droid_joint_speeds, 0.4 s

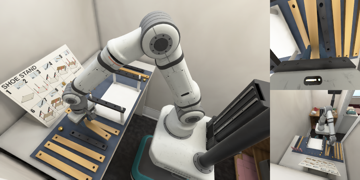R joints -23 26 110 0 44 33, 515 193 951, 0 0 -100, 18 98 0, 27. Torso joints 503. Base. Camera 198 428 1572, 20 -64 -74, -93 -35 6

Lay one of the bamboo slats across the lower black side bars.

[0.16, -0.36, -0.10, 0.00, 0.45, 0.56, 0.84, 0.000, 0.000, 0.000, 0.000]
